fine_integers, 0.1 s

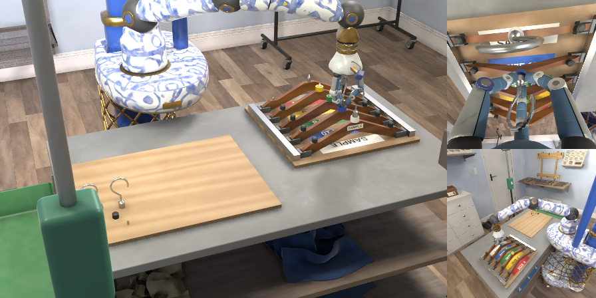R 452 485 125, -1 0 -100, -57 -82 1, 15, tips 0 -16 147, 14 8 146, -13 8 147. Base. Camera 1873 -360 921, -82 28 -51, 33 94 -2
45244,48454,12494,29952,-9386,-135,1548,0,-1591,14690,1360,793,14646,-1321,823,14727,0,0,0

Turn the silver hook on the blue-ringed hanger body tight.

45223,48441,12453,29944,-9393,-134,1093,0,-1602,14639,967,597,14644,-1179,680,14677,-7,7,1
